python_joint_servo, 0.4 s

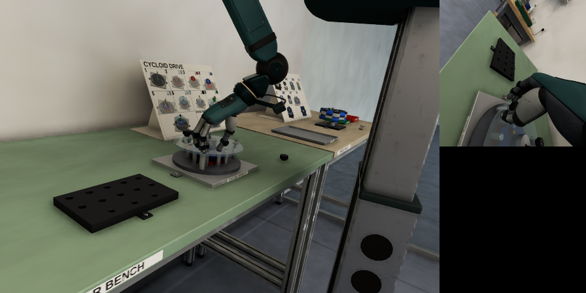R joints -30 85 130 -75 -24, 307 145 89, 20 -17 -97, 65 76 0, 28, tips 18 27 124, 24 69 125, 7 72 126. Torso joints 980. Base. Camera 16 809 297, 36 -89 -27, -91 -41 12
arm.servo_j([-0.527, 1.489, 2.272, -1.311, -0.422])
arm.gripper.move(0.028)
arm.move_thumb(0.018, 0.027, 0.124)
arm.move_index(0.024, 0.069, 0.125)
arm.move_middle(0.007, 0.072, 0.126)
torso.move(0.980)
base.move(0.000, 0.000, 0.000)

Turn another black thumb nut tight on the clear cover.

arm.servo_j([-0.420, 1.452, 2.225, -1.230, -0.420])
arm.gripper.move(0.029)
arm.move_thumb(0.015, 0.025, 0.124)
arm.move_index(0.024, 0.068, 0.125)
arm.move_middle(0.006, 0.068, 0.125)
